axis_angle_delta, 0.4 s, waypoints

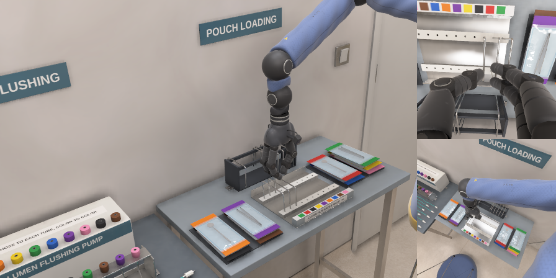R 627 -152 128, -1 -2 -100, 32 95 -2, 10, tips 0 -16 177, 15 17 179, -15 17 178. Base. Camera 21 936 859, 57 -69 -44, -79 -61 -6

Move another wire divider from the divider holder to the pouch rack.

position: 16.6 -1.9 0.8; rotation: 0.69 -0.03 0.73 1.4; gripper: 0.8; thumb: 0.0 0.1 0.0; index: 0.0 -0.1 -0.1; middle: 0.0 -0.3 0.0
base: 0.0 0.0 0.0
